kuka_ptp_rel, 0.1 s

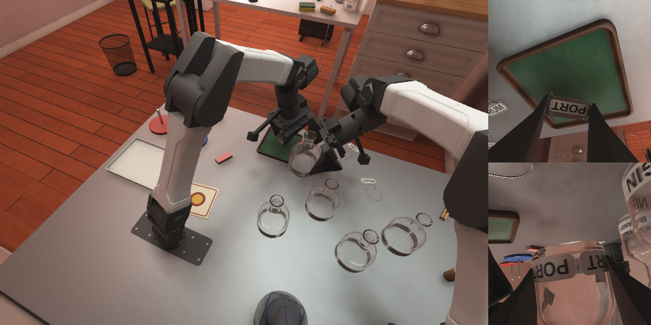R joints 37 38 68 67 38 -84, 359 56 86, -42 67 -61, -84 -55 -2, 73. L joints 20 27 90 47 86 -15, 450 160 37, 25 -16 -96, 57 82 1, 44. Camera -86 40 605, 56 25 -79, 42 -91 0

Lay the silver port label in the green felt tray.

R: GRIP(66.1)
L: PTP_REL {A1 0.00, A2 0.00, A3 1.10, A4 -0.31, A5 0.30, A6 -0.02}
L: GRIP(42.8)
